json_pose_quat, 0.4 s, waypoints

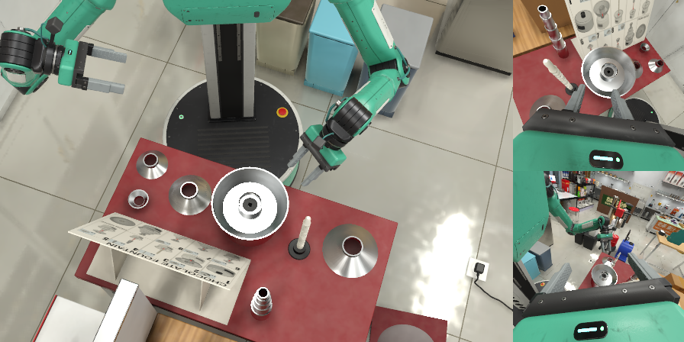R 396 -242 561, 8 95 -31, 91 6 41, 110. L 531 160 282, 32 -56 -77, -87 -49 0, 51. Camera 1126 -9 1683, -40 4 -92, 6 100 2
{"right": {"position": [0.396, -0.242, 0.561], "rotation": [0.291, -0.462, -0.666, -0.508], "gripper": 0.110}, "left": {"position": [0.531, 0.160, 0.282], "rotation": [0.171, 0.812, -0.473, 0.296], "gripper": 0.051}}

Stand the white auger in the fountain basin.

{"right": {"position": [0.396, -0.241, 0.561], "rotation": [0.291, -0.462, -0.667, -0.508]}, "left": {"position": [0.614, 0.209, 0.315], "rotation": [0.182, 0.791, -0.510, 0.285], "gripper": 0.041}}
